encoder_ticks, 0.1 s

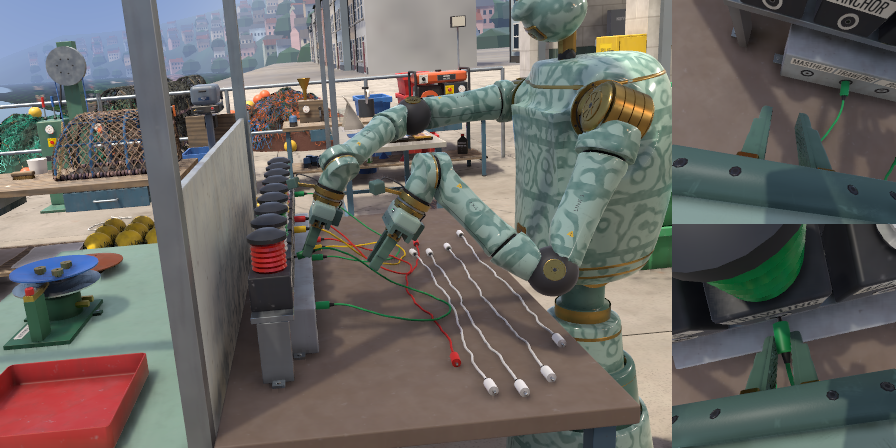R joints 94 -4 -111 48 -117 70 -139, 640 3 166, 41 0 -91, -1 -100 0, 16. L joints 28 16 -22 120 57 -128 73, 504 188 187, 58 -1 -82, 0 -100 1, 27. Torso joints 386. Base. Camera 616 1429 593, -3 -97 -25, -100 5 -7
3114,2002,780,2597,716,2842,462,16,2371,2229,1802,3408,2691,596,2878,27,386,0,0,2048

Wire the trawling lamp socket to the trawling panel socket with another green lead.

3091,1972,787,2510,720,2814,420,0,2370,2229,1801,3407,2691,596,2878,27,386,0,0,2048
